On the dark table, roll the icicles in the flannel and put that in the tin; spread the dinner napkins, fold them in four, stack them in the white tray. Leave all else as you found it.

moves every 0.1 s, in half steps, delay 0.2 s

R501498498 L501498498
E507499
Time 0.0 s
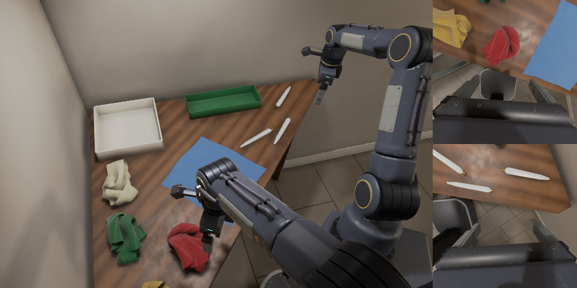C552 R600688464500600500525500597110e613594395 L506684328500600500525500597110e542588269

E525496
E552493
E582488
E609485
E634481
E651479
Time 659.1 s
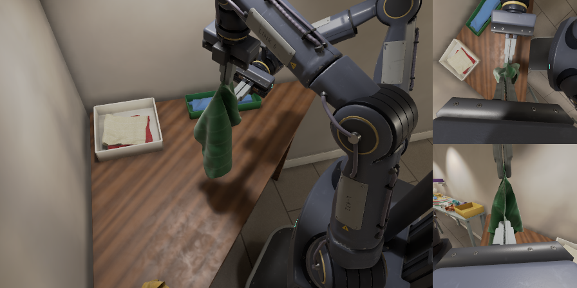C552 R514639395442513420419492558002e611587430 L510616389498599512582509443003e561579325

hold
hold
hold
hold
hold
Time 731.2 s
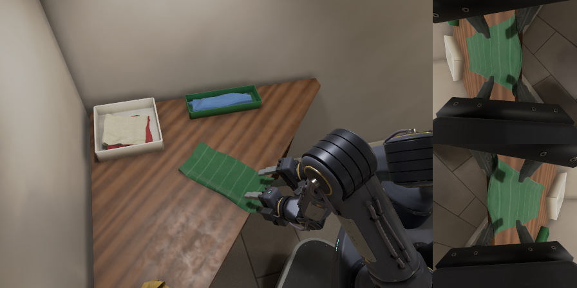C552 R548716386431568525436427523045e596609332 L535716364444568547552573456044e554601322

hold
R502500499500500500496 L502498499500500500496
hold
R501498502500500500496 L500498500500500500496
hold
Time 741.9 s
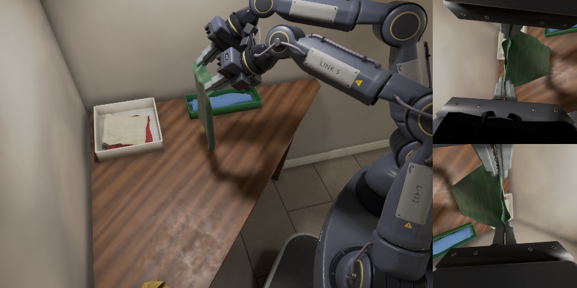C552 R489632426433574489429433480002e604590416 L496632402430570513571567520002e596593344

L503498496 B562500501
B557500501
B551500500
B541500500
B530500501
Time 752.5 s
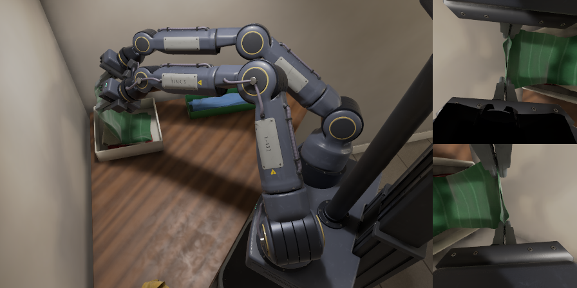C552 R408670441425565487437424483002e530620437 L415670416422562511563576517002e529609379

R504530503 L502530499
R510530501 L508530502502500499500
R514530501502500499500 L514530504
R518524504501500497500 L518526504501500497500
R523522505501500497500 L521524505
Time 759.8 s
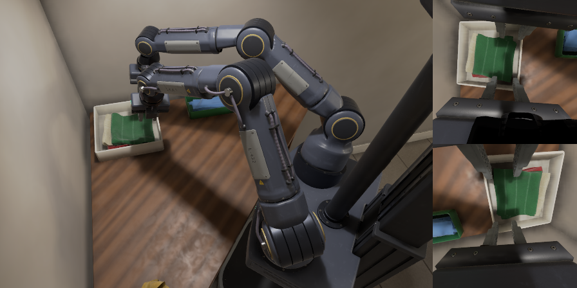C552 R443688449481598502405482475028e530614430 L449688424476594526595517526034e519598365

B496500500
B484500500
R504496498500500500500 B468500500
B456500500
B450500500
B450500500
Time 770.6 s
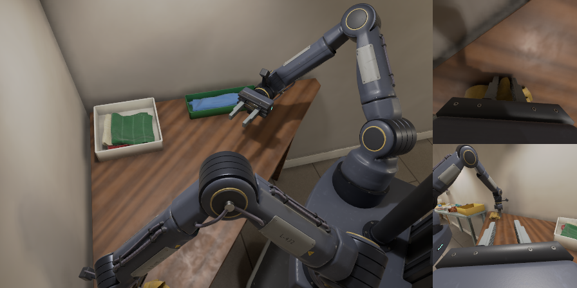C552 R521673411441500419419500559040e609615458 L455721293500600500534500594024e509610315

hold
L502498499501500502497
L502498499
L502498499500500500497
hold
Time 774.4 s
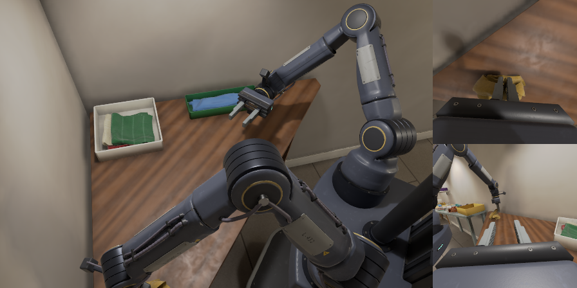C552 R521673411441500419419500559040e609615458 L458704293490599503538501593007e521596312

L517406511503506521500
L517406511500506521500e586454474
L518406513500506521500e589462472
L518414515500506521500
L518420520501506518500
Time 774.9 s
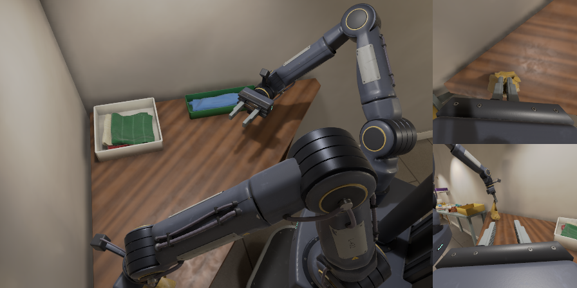C552 R521673411441500419419500559040e609615458 L462677296470595506543508590007e549579303

L516426525501508515500
L517428532503510514500e563488477
L519428535503512514500e559490509
L523422542502512517500e565492526
L523420547502512517500e565496524
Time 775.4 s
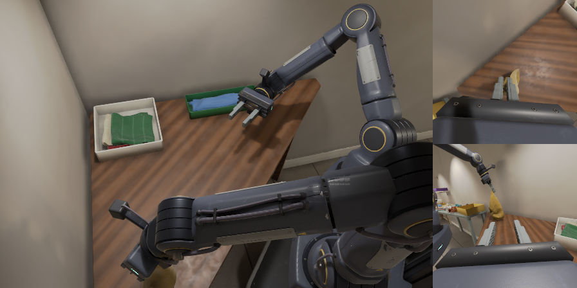C552 R521673411441500419419500559040e609615458 L466658302456590509546514588007e564575295

L524418548504514516500e563500520
L525422550504514516500e560502517
L525426555503512519500
L527432558505512518500
L527442558507514512500
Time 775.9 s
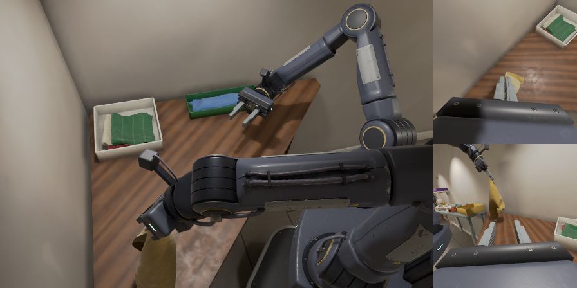C552 R521673411441500419419500559040e609615458 L473634316443580519555520581002e585574302

L526452556508514507500
L527456558508514507500
L528460560509514509500
L530464563511516508500
L530466563510516506500
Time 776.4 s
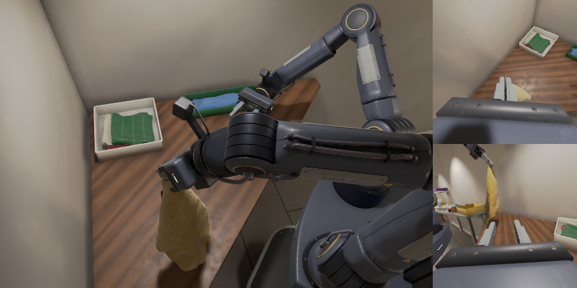C552 R521673411441500419419500559040e609615458 L480621331439573530562521576002e593575303

L529466562508514507500
L527468558508512507500
L522476545507510505500
L515484528505508502500
L507492512503504501500
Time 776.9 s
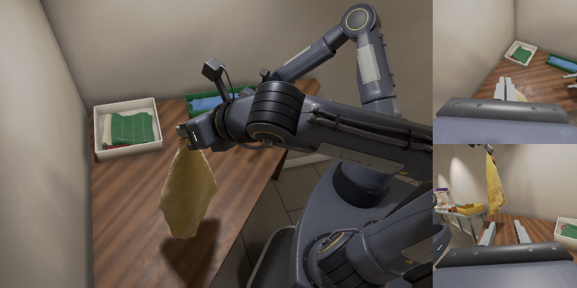C552 R521673411441500419419500559040e609615458 L488612349439566544570519569002e598577301

hold
hold
hold
hold
hold
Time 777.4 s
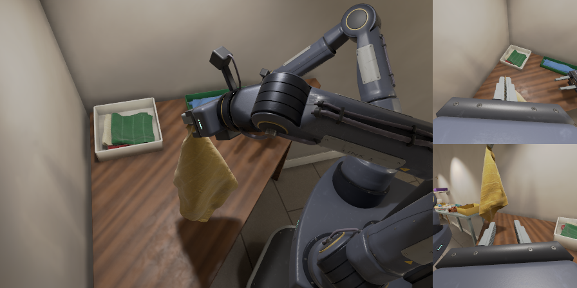C552 R521673411441500419419500559040e609615458 L489609353440564547572518567002e599577300

L502500495
hold
hold
hold
hold
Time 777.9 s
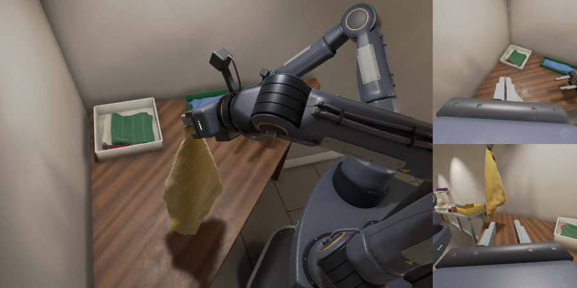C552 R521673411441500419419500559040e609615458 L489610353440564547572518567002e599577300

hold
hold
hold
hold
hold
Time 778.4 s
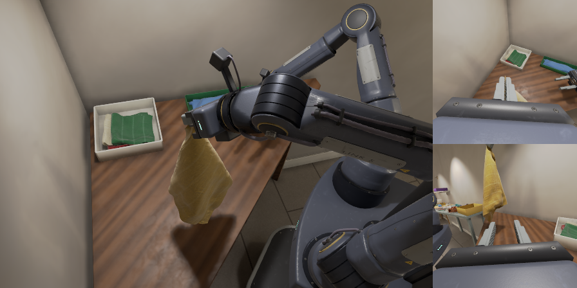C552 R521673411441500419419500559040e609615458 L489610353440564547572518567002e599577300

hold
hold
hold
hold
hold
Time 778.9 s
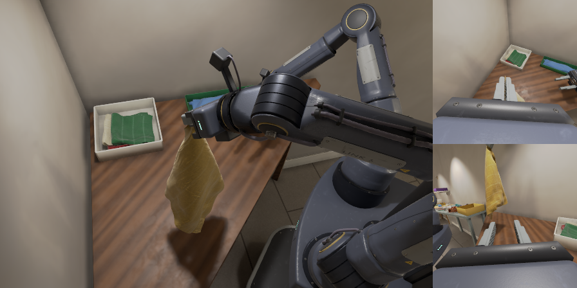C552 R521673411441500419419500559040e609615458 L489610353440564547572518567002e599577300

hold
hold
hold
hold
hold
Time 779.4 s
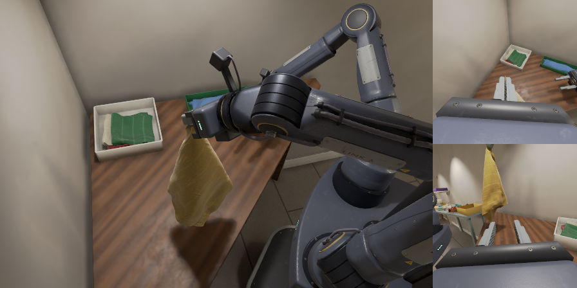C552 R521673411441500419419500559040e609615458 L489610353440564547572518567002e599577300

hold
hold
hold
hold
hold
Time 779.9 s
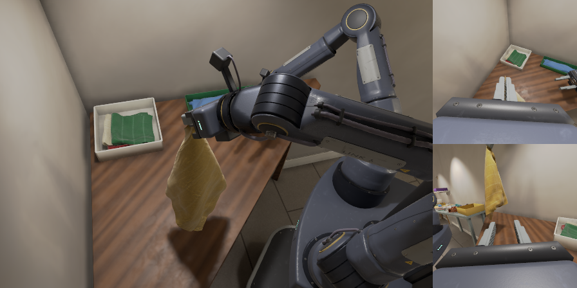C552 R521673411441500419419500559040e609615458 L489610353440564547572518567002e599577300

hold
hold
hold
hold
hold
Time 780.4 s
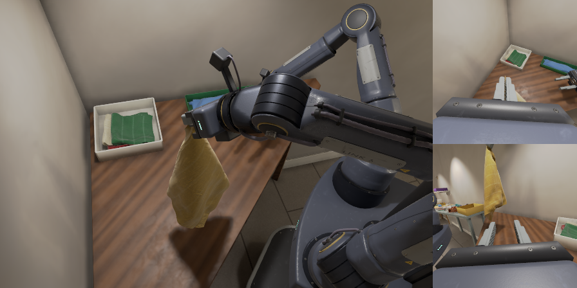C552 R521673411441500419419500559040e609615458 L489610353440564547572518567002e599577300

hold
hold
hold
hold
hold
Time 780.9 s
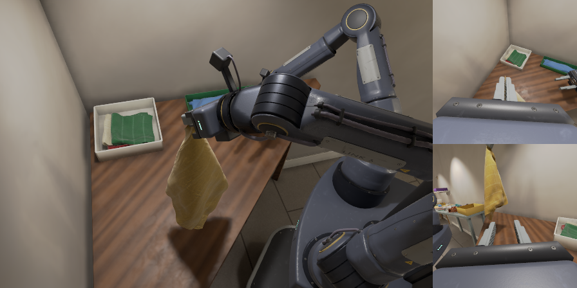C552 R521673411441500419419500559040e609615458 L489610353440564547572518567002e599577300

hold
hold
hold
hold
hold
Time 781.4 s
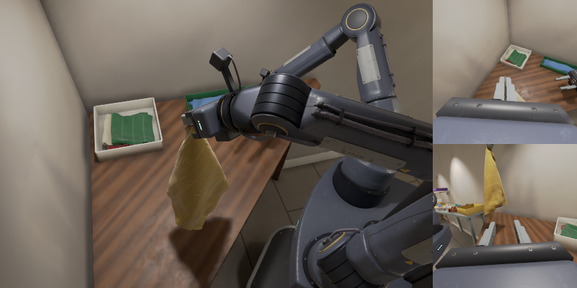C552 R521673411441500419419500559040e609615458 L489610353440564547572518567002e599577300

hold
hold
hold
hold
hold
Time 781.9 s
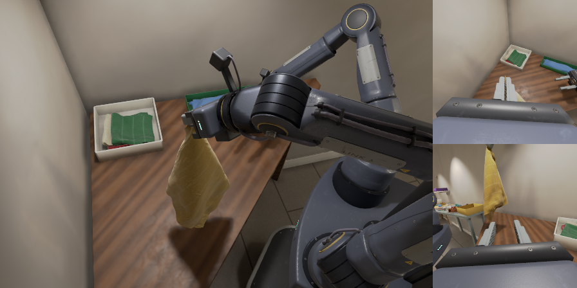C552 R521673411441500419419500559040e609615458 L489610353440564547572518567002e599577300

hold
hold
hold
hold
hold
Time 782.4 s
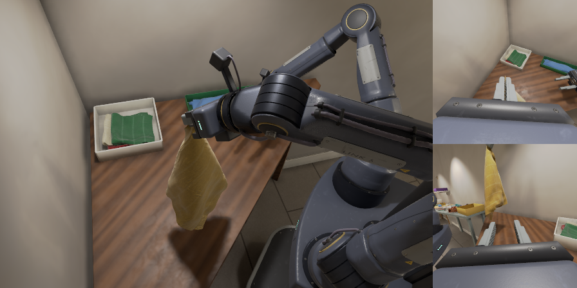C552 R521673411441500419419500559040e609615458 L489610353440564547572518567002e599577300

hold
hold
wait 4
L502502504500504500500
L504506511501508502500
L504512520502512504500e491498496
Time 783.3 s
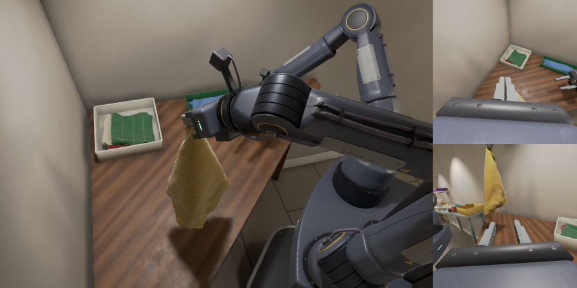C552 R521673411441500419419500559040e609615458 L489610353440564547572518567002e599577300

L508516527502516504500e490498499
L509520534504520503500e483496493
L512524539505526504500e473494485
L515526544505532504500e463492474
L519524547505536504500e451494465
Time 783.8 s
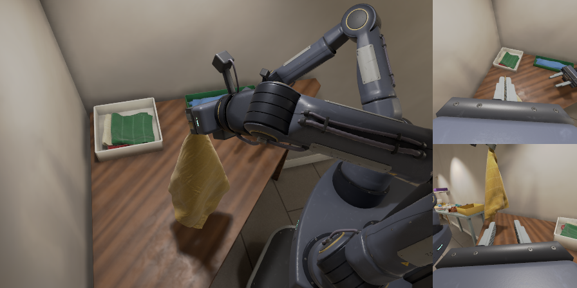C552 R521673411441500419419500559040e609615458 L491614361446562558581519555002e596576298

L524524548507542505500e439494458
L529522548509548504500e427496453
L529512541508546502500e425500459
L525502530506538503500e437504468
L520498521506532503500e452506478
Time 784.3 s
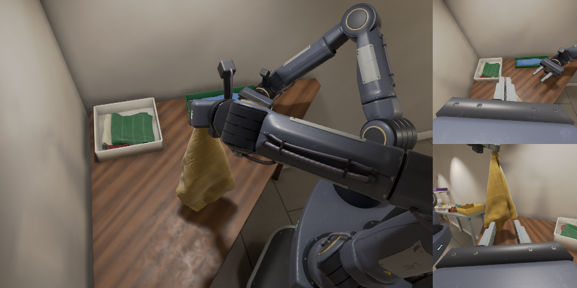C552 R521673411441500419419500559040e609615458 L497621375470556577595520522002e581574289

L518496513505526502500e463504491
L515494507504522500500
L516494509503522501500
L516492509503524501500
L518488508504526500500e485498527
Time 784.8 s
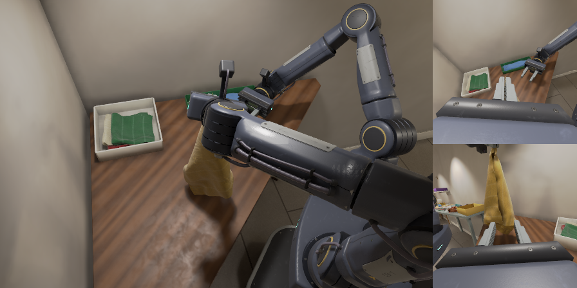C552 R521673411441500419419500559040e609615458 L502621380493552585597522494002e568575285

L519486506506528499500e479500525
L520482503506530499500e479500528
L522478502506532499500e475502530
L522472499506534499500e472504529
L519468494506534499500e470504525
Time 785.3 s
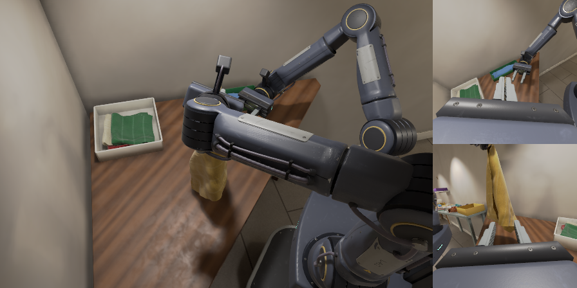C552 R521673411441500419419500559040e609615458 L506617382515548586593522472002e565575291

L518464488506534499500e469504522
L518462483506532499500e468506517
L516462480505530497500e469508515
L514462476505528497500e469508510
L513464474505526497500e473508508
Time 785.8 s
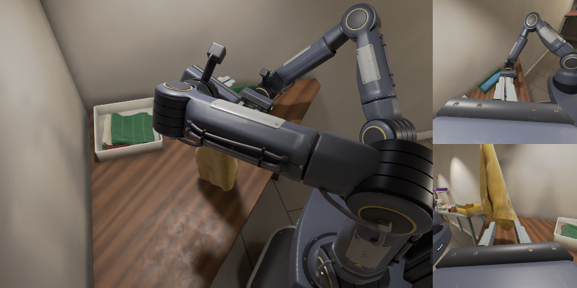C552 R521673411441500419419500559040e609615458 L511607379544543579579523443002e555577297

L512466475505522497500e476508506
L510468476505520497500e477508504
L508474477504516498500e480506502
L507480480501512497500
L506486485501508497500
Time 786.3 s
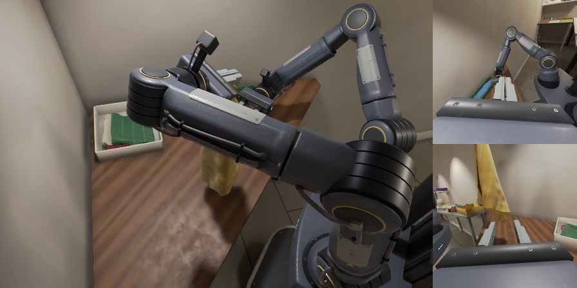C552 R521673411441500419419500559040e609615458 L514599373560539570567524430002e550578298

L503492494502504499500
L503496496
hold
hold
hold
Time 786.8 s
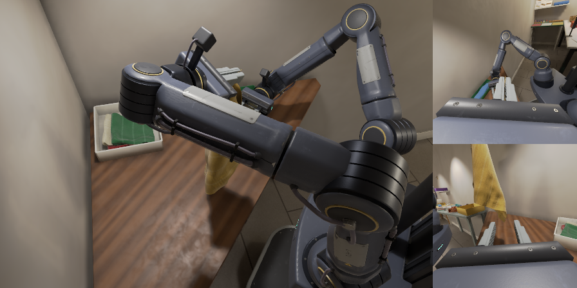C552 R521673411441500419419500559040e609615458 L514596371563537568564524427002e548579298

hold
hold
hold
hold
hold
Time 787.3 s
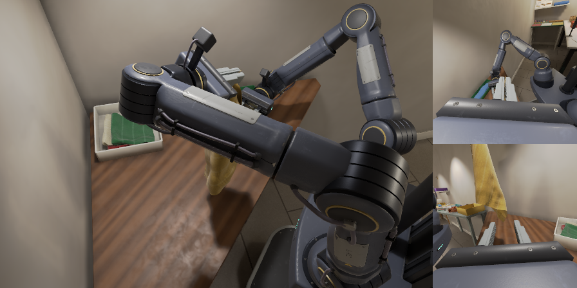C552 R521673411441500419419500559040e609615458 L514596371563537568564524427002e548579298

hold
hold
hold
hold
hold
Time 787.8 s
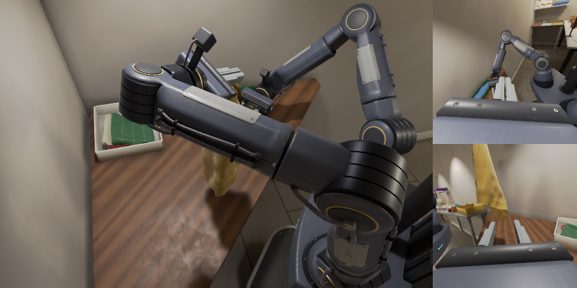C552 R521673411441500419419500559040e609615458 L514596371563537568564524427002e548579298

hold
hold
hold
hold
hold
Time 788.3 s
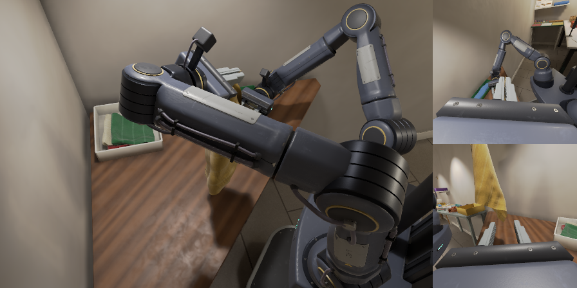C552 R521673411441500419419500559040e609615458 L514596371563537568564524427002e548579298

hold
hold
hold
hold
hold
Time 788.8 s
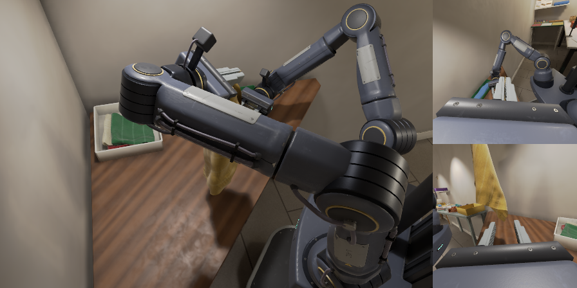C552 R521673411441500419419500559040e609615458 L514596371563537568564524427002e548579298

hold
hold
hold
R507500483496496502496
R513500466491492505500
R520502446484486509500
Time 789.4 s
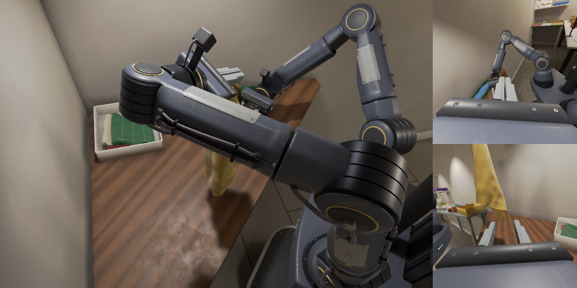C552 R521673411441500419419500559040e609615458 L514596371563537568564524427002e548579298

R524504435482482512496
R521502429482482512500
R513500432481484511496
R506498440484488509500
R499496444486490508500
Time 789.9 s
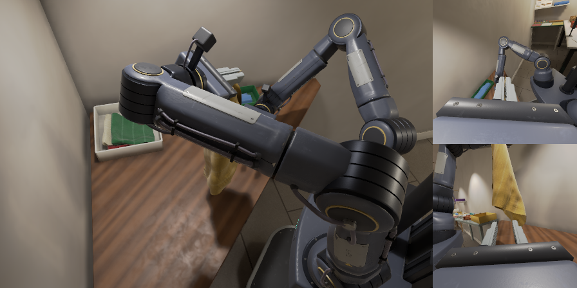C552 R526674395454482413411500546028e604625462 L514596371563537568564524427002e548579298

R495496448487492505500
R491498450487494505500
R491496450488494507500e457538492
R490494448488494507497
R488494452487494505500
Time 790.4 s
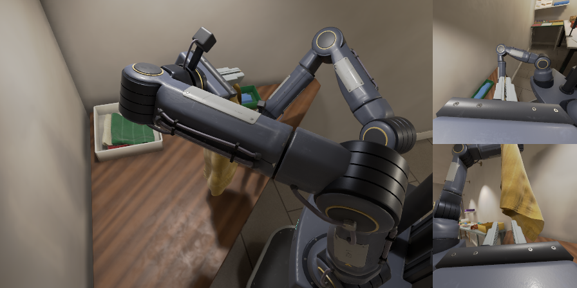C552 R525674380463467413408501539028e594638463 L514596371563537568564524427002e548579298

R488496454487494505500
R491494462490496503500
R493492470493500504500
R494490476495500503500
R496490480496500502500
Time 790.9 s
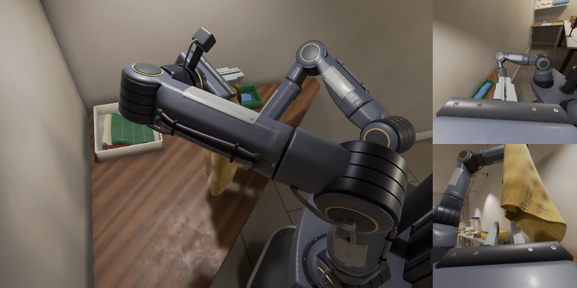C552 R521672367469455416406500534025e582649459 L514596371563537568564524427002e548579298

R498492488
hold
hold
hold
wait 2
R501500502
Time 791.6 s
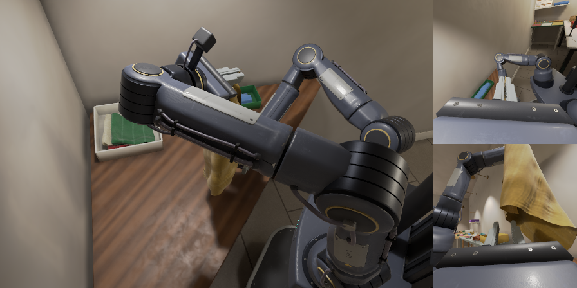C552 R520671365470453417406500534025e581650458 L514596371563537568564524427002e548579298

hold
hold
hold
R503490496495500503500
R502480495490500503500
R499476494490500503500
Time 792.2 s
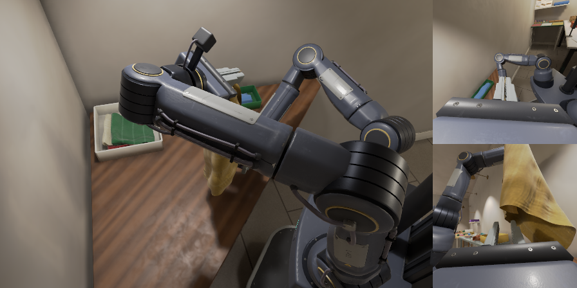C552 R520671365470453417406500534025e581650458 L514596371563537568564524427002e548579298

R501474493490500503500
R501474493490500503500
R502476492491500505500
R510482490496500502500
R521488488504500498500
